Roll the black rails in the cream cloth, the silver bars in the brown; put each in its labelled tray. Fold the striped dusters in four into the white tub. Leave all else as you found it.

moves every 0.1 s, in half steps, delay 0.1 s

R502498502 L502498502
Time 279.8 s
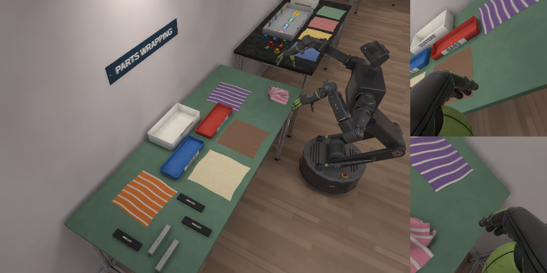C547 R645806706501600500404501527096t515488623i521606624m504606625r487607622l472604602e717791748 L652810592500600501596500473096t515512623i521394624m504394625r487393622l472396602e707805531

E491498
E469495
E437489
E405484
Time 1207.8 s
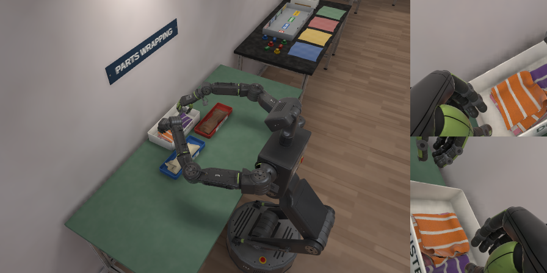C547 R464818589477597508406479474023t515528624i521566625m504566626r488566622l472568609e572779591 L446812549511596527582507443016t515469625i521438625m504437625r487437622l472435610e485789452

R486516490518476505500
R488516489518476505500
R489516490519476504500
R489516490519476504500
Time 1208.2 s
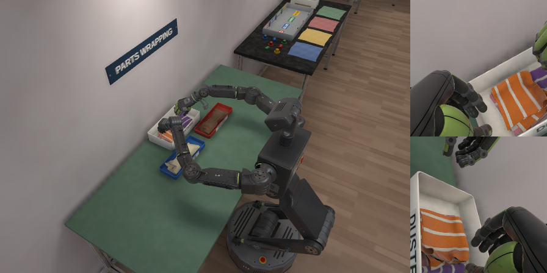C547 R461821588472595515412481457023t515528624i521566625m504566626r488566622l472568609e570782589 L446812549511596527582507443016t515469625i521438625m504437625r487437622l472435610e485789452

R491518489517476504500
R492520491513480501500
R493520493510484501500
R496524493507488500500
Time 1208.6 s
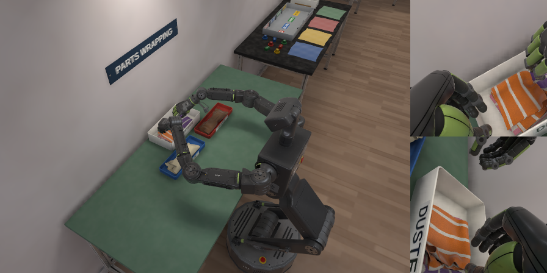C547 R457826586466592522422486439023t515528624i521566625m504566626r488566622l472568609e565787585 L446812549511596527582507443016t515469625i521438625m504437625r487437622l472435610e485789452

R495524492506490501500
R496526493504492500500
R496526493504492500500
R497526495506490501500
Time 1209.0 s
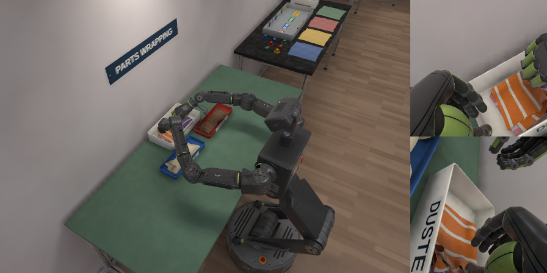C547 R456832585465591523427488433023t515528624i521566625m504566626r488566622l472568609e563789583 L446812549511596527582507443016t515469625i521438625m504437625r487437622l472435610e485789452

R499530494504490500500
R500524496504494500500
R501514497503496501500
R502506496
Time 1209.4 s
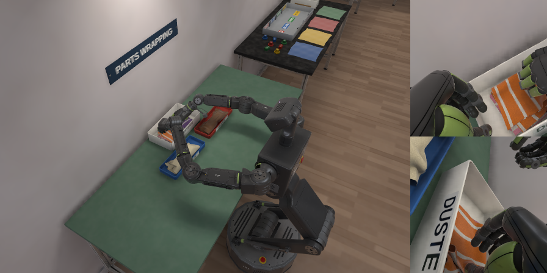C547 R455838584463590523431491428023t515528624i521566625m504566626r488566622l472568609e561793580 L446812549511596527582507443016t515469625i521438625m504437625r487437622l472435610e485789452

hold
hold
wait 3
R506496501
hold
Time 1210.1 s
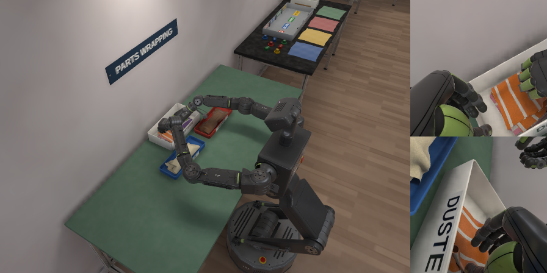C547 R455839584463590523432491427023t515528624i521566625m504566626r488566622l472568609e561793579 L446812549511596527582507443016t515469625i521438625m504437625r487437622l472435610e485789452

hold
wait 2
R503500498
R505504497
R505508497
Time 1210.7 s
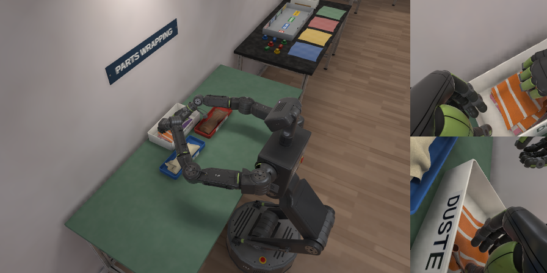C547 R455839584463590523432491427023t515528624i521566625m504566626r488566622l472568609e561793580 L446812549511596527582507443016t515469625i521438625m504437625r487437622l472435610e485789452

R503508498
R503508498500498500500
R503508498e493498493
R503508498
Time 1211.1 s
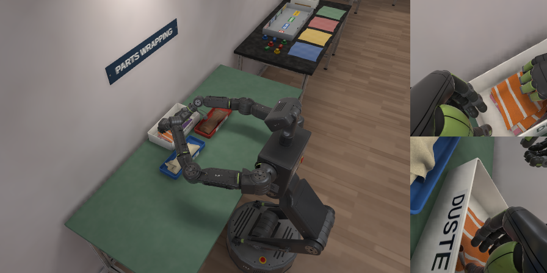C547 R455841584463590523432491427023t515528624i521566625m504566626r488566622l472568609e561795579 L446812549511596527582507443016t515469625i521438625m504437625r487437622l472435610e485789452

R504506500
R505508497
R504508500
R503508498
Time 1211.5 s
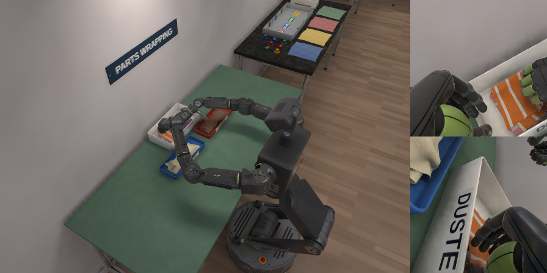C547 R455844584463590523433491427023t515528624i521566625m504566626r488566622l472568609e561795579 L446812549511596527582507443016t515469625i521438625m504437625r487437622l472435610e485789452

R503508498
R503508498
R503506498
R503502498
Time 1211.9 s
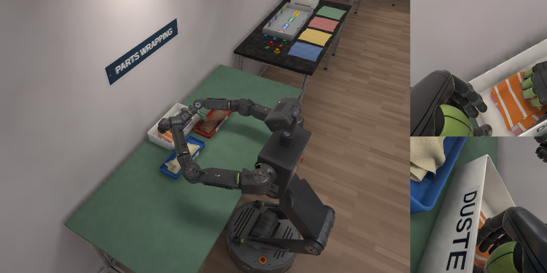C547 R455846584463590523433491427023t515528624i521566625m504566626r488566622l472568609e561796579 L446812549511596527582507443016t515469625i521438625m504437625r487437622l472435610e485789452

R503500498
hold
hold
hold
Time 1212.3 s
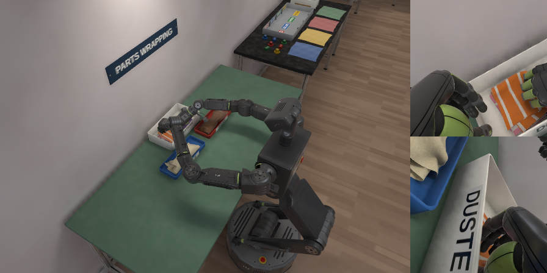C547 R455847583463590523433491427023t515528624i521566625m504566626r488566622l472568609e561797578 L446812549511596527582507443016t515469625i521438625m504437625r487437622l472435610e485789452

Rt500506500i500495500m500494500r500495500l500495500
R504498500
Ri500495500m500494500r500495500l500495500
R504496500t500504500i500494500m500494500r500495500l500495500
Rt500504500i500495500m500494500r500495500
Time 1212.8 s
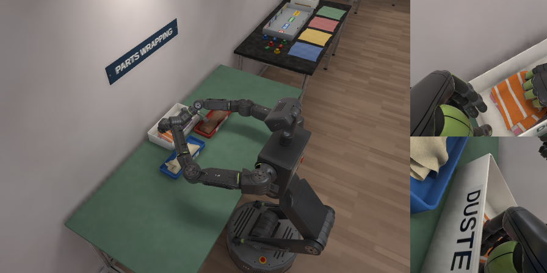C547 R455847584463590523433491427011t515533624i521561626m504559626r488561622l472563609e561797579 L446812549511596527582507443016t515469625i521438625m504437625r487437622l472435610e485789452

Rt500504500i500494500m500494500r500495500l501495500
Rt500505500i500494500m500494500r500494500l501495500
Rt500505500i500494500m500494500r500494500
Rt500505500i500493499m500494499r500494500l500496500
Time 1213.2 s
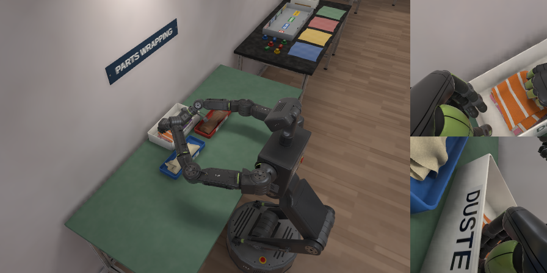C547 R455847584463590523433491427001t515537625i521555626m504553626r488554622l473557609e561797579 L446812549511596527582507443016t515469625i521438625m504437625r487437622l472435610e485789452

Rt501507500i500492498m500494499r500494500l500496500
Rt501507498i500494498m500496498l500493500
Rt502515495i499491497m500494497
Rt502522492i498488496m501492496
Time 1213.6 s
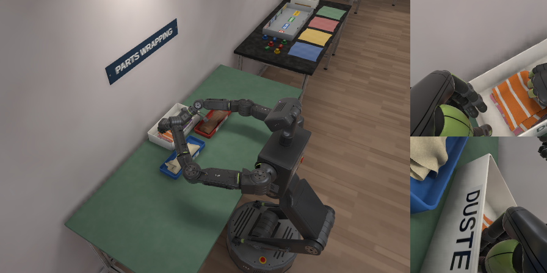C547 R455847584463590523433491427000t514536626i522551626m504551627r488548622l472551609e561797579 L446812549511596527582507443016t515469625i521438625m504437625r487437622l472435610e485789452

Rt503525491i498488495m501491496
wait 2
R504498500
hold
R506496501
hold
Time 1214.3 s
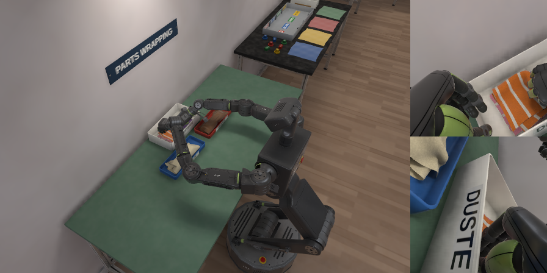C547 R455847584463590523433491427000t514537626i521551626m504551627r488547622l473549609e561797579 L446812549511596527582507443016t515469625i521438625m504437625r487437622l472435610e485789452

hold
hold
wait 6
R506496499
R506494499
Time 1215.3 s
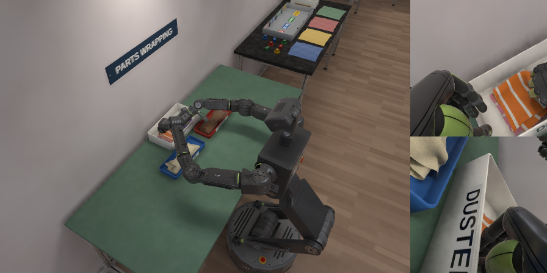C547 R456847584463590523433491427000t514537626i521551626m504551627r488547622l473549609e561797579 L446812549511596527582507443016t515469625i521438625m504437625r487437622l472435610e485789452

R504490500
R503488498
R504488500
R504488500503502501500
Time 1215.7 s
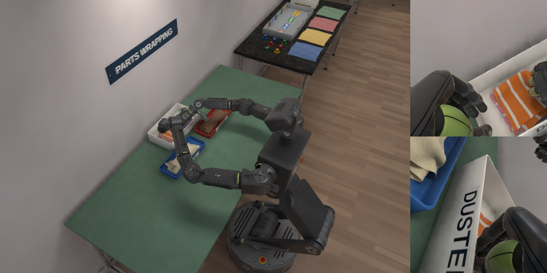C547 R456846584463590523433491427000t514537626i521551626m504551627r488547622l473549609e562796580 L446812549511596527582507443016t515469625i521438625m504437625r487437622l472435610e485789452

R504490500
R507490500500500500500
R507492500
R504492500
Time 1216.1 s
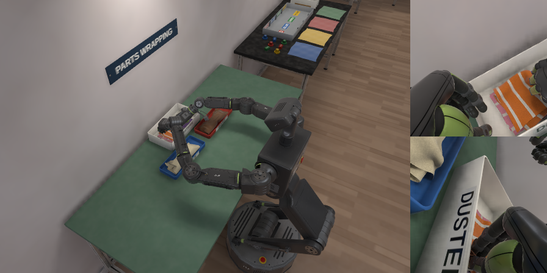C547 R457844584463590524432491427000t514537626i521551626m504551627r488547622l473549609e563795581 L446812549511596527582507443016t515469625i521438625m504437625r487437622l472435610e485789452

R506492501
R508492502502498499500
R508494502
R508494502500498500500
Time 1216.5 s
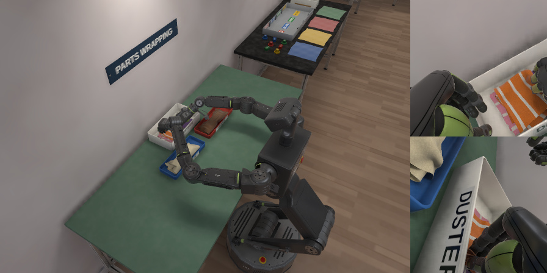C547 R457843585463590524433492426000t514537626i521551626m504551627r488547622l473549609e563794582 L446812549511596527582507443016t515469625i521438625m504437625r487437622l472435610e485789452

R509494504500498500500
R510494505502498499500
R509494506
R508496505500498500500
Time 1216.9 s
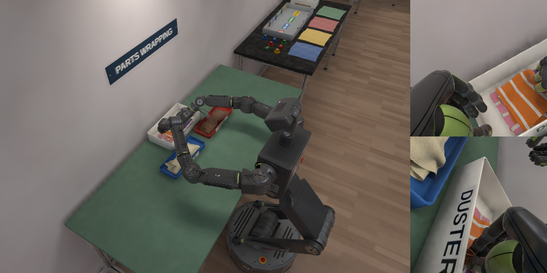C547 R459842586463590524434493425000t514537626i521551626m504551627r488547622l473549609e564794583 L446812549511596527582507443016t515469625i521438625m504437625r487437622l472435610e485789452

hold
hold
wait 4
R502498499
R501500497
